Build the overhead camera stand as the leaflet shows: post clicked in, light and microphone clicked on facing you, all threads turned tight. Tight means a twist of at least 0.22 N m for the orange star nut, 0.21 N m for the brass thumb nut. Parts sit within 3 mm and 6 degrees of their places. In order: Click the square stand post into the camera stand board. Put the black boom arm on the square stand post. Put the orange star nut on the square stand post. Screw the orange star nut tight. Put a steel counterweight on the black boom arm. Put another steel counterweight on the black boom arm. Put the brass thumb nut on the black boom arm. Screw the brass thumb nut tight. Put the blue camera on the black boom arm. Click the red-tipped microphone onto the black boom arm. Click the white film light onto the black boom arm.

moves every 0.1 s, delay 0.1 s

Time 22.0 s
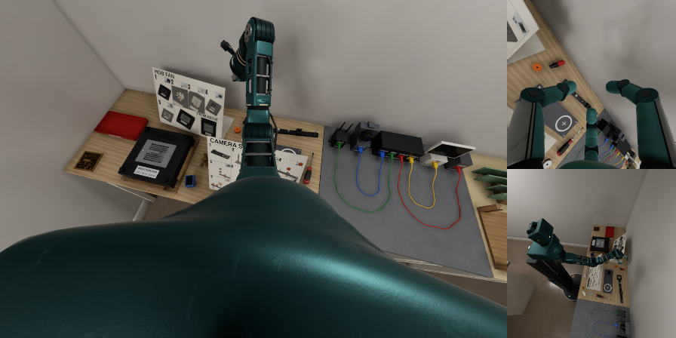C566 R501613400519580557594468513053t500465652i530517652m470517652e504600317

R552506473494523512500
R554506470494525512500
R554506469495525512500
R554506468496525512500
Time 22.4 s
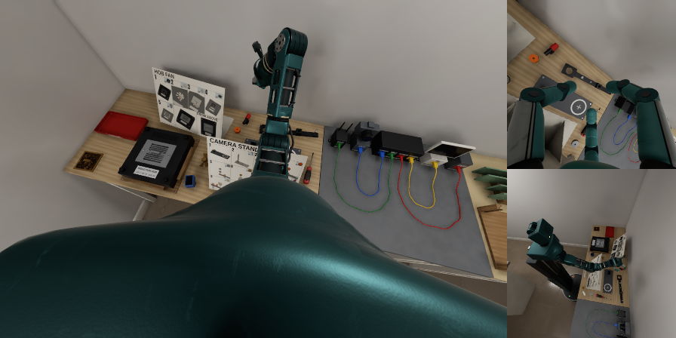C566 R523616388521587544597485482053t500465652i530517652m470517652e516605312

R554505467496525511500
R553505466496526510500
R552504466496526510500
R551504464496525509500
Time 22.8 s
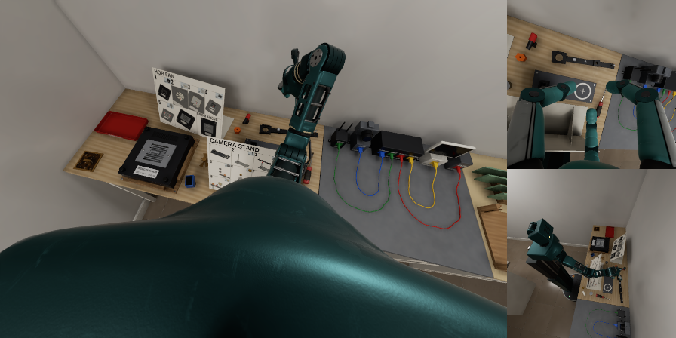C566 R545618374521593531586498448053t500465652i530517652m470517652e528610305

R550503463496525508500
R550503462496526508500
R549503461497526508500
R549503461497525507500
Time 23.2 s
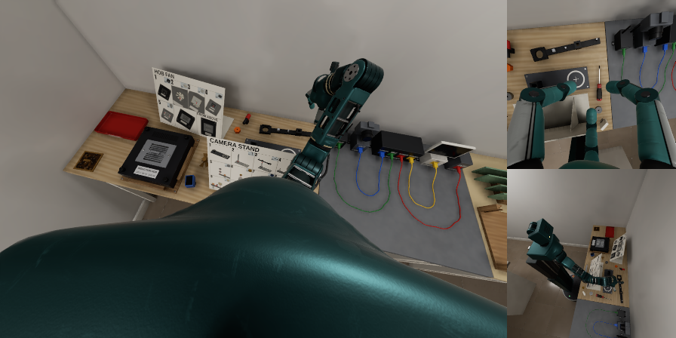C566 R566620358518597519561505421053t500465652i530517652m470517652e539612297

R548502460497525507500
R547502459497526507500
R547502458497526506500
R546501457497526505500
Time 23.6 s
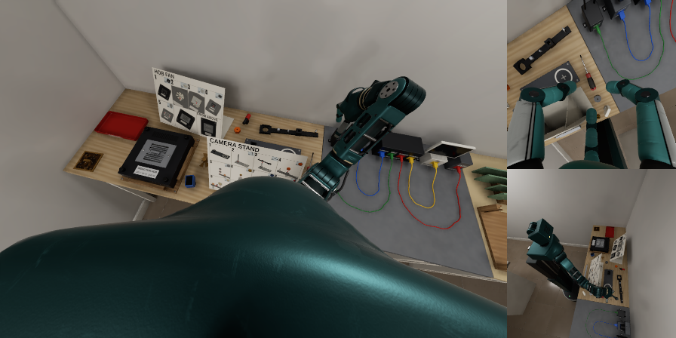C566 R585621341512599510528506404053t500465652i530517652m470517652e549613288

R546501456498527505500
R545501456498527505500
R544501456498526505500
R542501456498526504500
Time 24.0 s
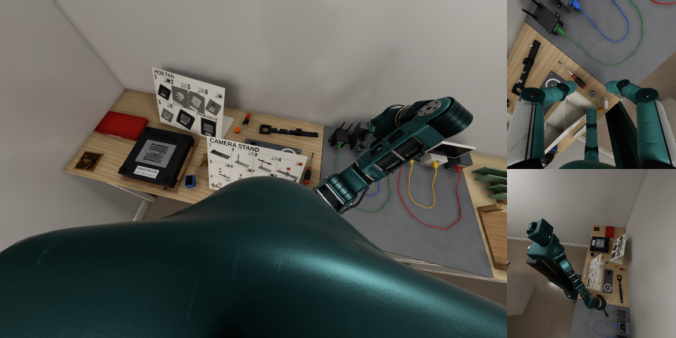C566 R604621323507600503489504401053t500465652i530517652m470517652e557611279

R540501457499525504500
R535501462499522503500
R529500468499519502500
R522500475499515501500
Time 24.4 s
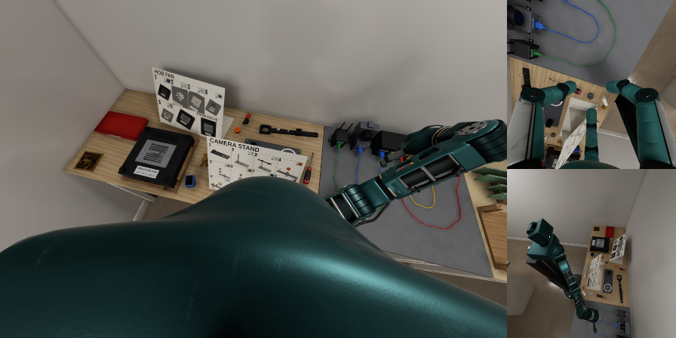C566 R620622306501600501456501410053t500465652i530517652m470517652e565608271

R516500481499511501500
R509500490499506500500
R503500497
hold
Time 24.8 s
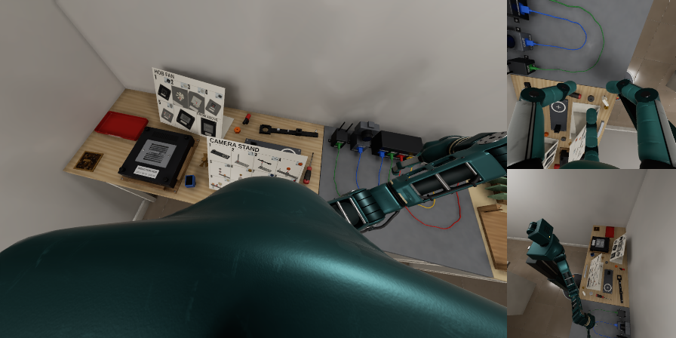C566 R626622299500600500444500417053t500465652i530517652m470517652e568606267

hold
hold
hold
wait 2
B499500502
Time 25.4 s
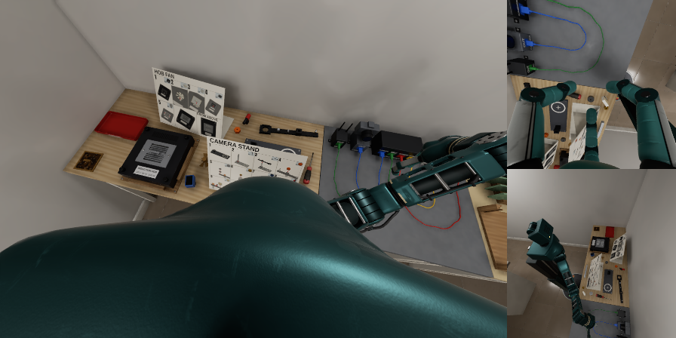C566 R626622299500600499445500417053t500465652i530517652m470517652e568606267

B497500508
B493500518
B488500528
R499499499 B484499537
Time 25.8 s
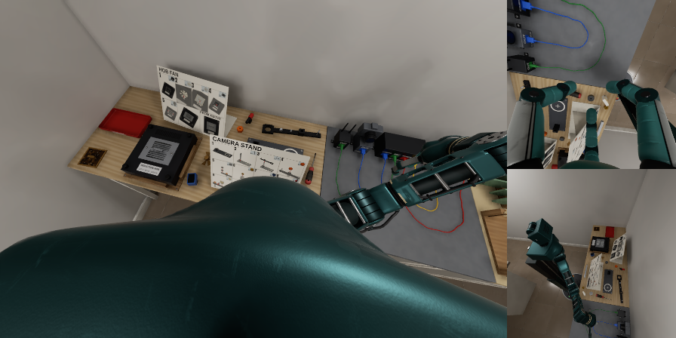C566 R626622299500600499445499417053t500465652i530517652m470517652e568606267

B481499546
R498499499 B478499553
B475499560
R500500501 B472498568
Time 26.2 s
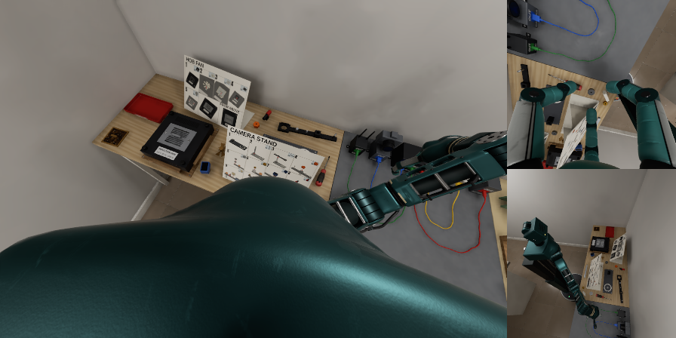C566 R626622299500600499445500417053t500465652i530517652m470517652e569606267

B470498574
R499499500 B468498577
B466497579
B465497584
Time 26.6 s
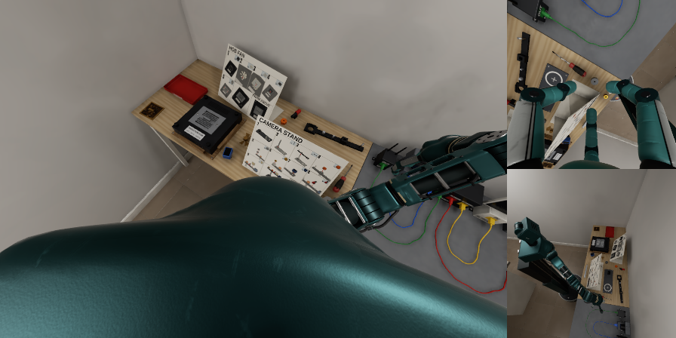C566 R626622299500600499445499417053t500465652i530517652m470517652e570606267

B464497585
B465497584
B465497583
B466497582
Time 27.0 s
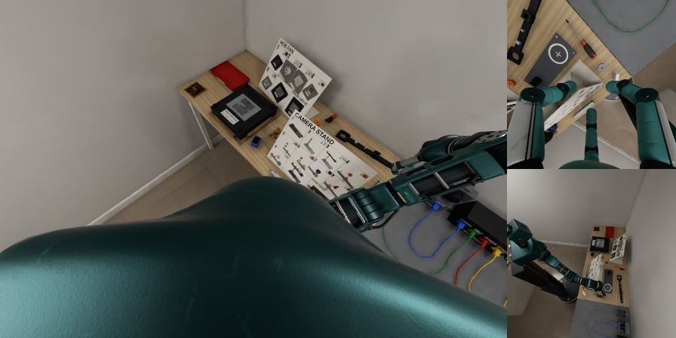C566 R626622299500600499445500417053t500465652i530517652m470517652e570606267

B466497579
B468498575
B471498569
B473498564
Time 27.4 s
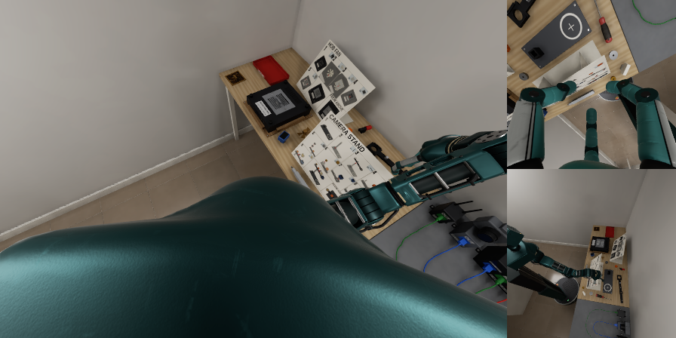C566 R626622299500600499445499417053t500465652i530517652m470517652e569606267

B476498558
R501501501 B479499549
B483499541
R501500500 B486499533
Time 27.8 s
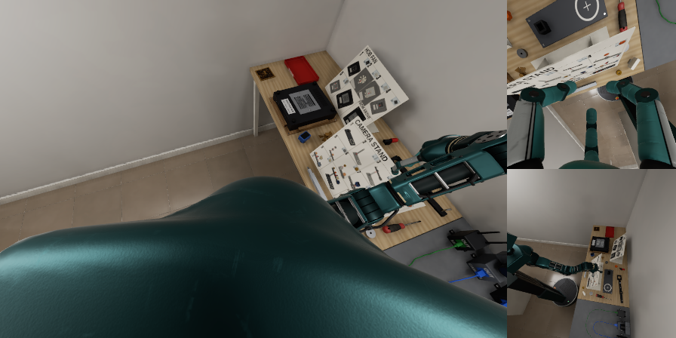C566 R626622299500600499445500417053t500465652i530517652m470517652e569606268

R501500500 B490499525
R501500500 B494499514
R501501499 B499499506
B505499502
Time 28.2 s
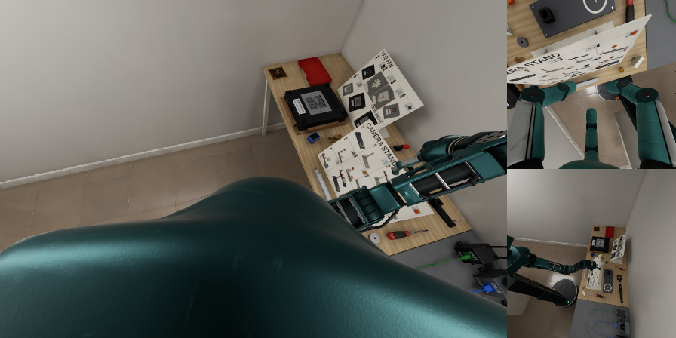C566 R626622299500600499445500417053t500465652i530517652m470517652e568606268

B513499501
B521499502
B529500503
B536500505
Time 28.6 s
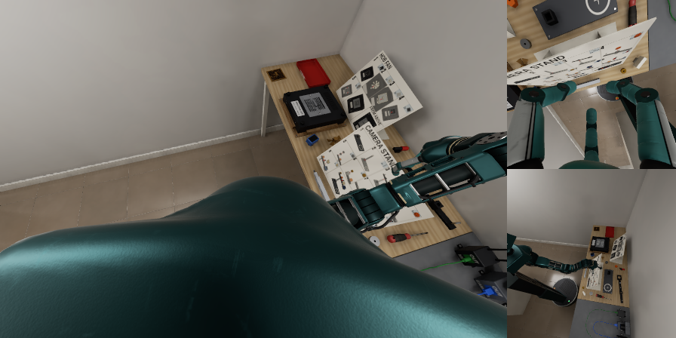C565 R626622299500600500445500417053t500465652i530517652m470517652e568606267

B543500505
B549500503
R500500502 B555500503
B560500503
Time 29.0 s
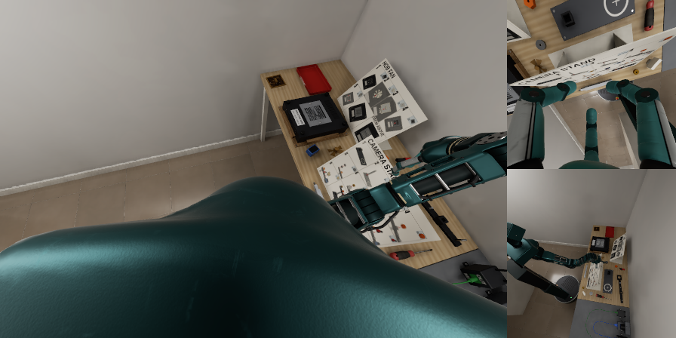C566 R626622299500600500445500417053t500465652i530517652m470517652e568606265

B565500503
B569501503
B572501503
B574501502
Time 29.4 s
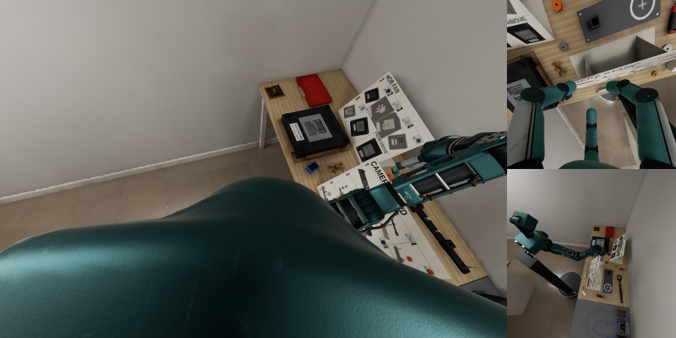C566 R626622299500600500445500417053t500465652i530517652m470517652e567606264

B575500500
B575500500
B575500500
B573501501
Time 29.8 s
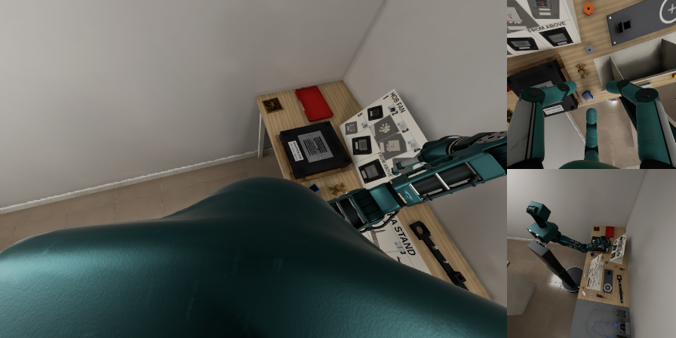C566 R626622299500600499445499417053t500465652i530517652m470517652e567606263

B571501500
B568500499
B564500497
B559500499
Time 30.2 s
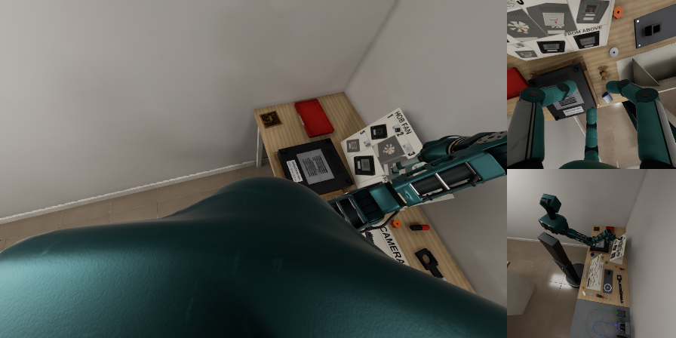C566 R626622299500600499445499417053t500465652i530517652m470517652e567606263

B553500500
B547500500
B541500500
B534500500
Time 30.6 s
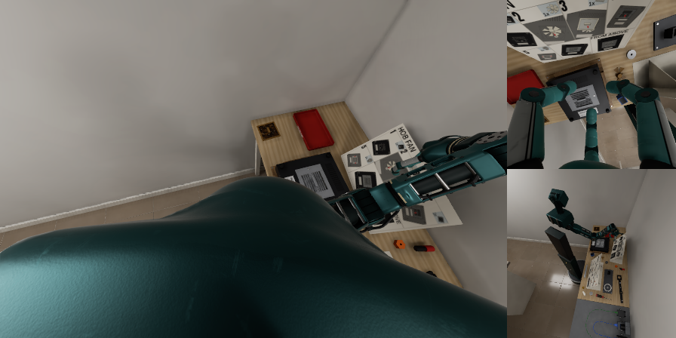C566 R626622299500600499445499417053t500465652i530517652m470517652e567606264

B526500500
B518500500
B510500500
B504500498
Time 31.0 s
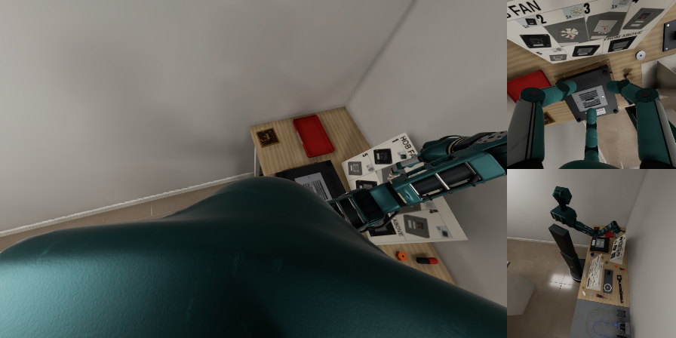C566 R626622299500600499445499417053t500465652i530517652m470517652e568606266

B502500492
B504500482
B506500472
R501501501 B509500464
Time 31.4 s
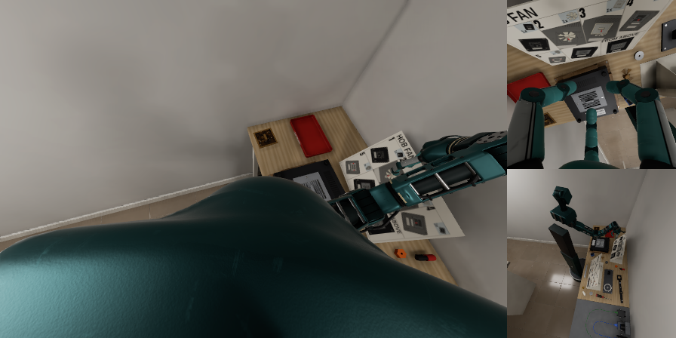C566 R626622299500600500445500417053t500465652i530517652m470517652e568606268

B511500456
R501500500 B514500448
R501500499 B515499441
B517499434
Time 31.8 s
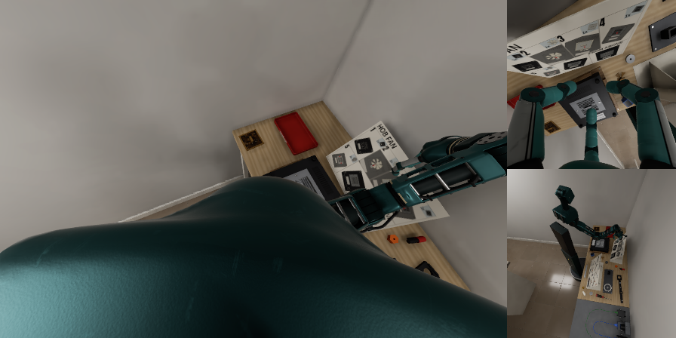C566 R626622299500600499445499417053t500465652i530517652m470517652e567606268

B518499428
B519499424
R500500500 B520499420
B521499417
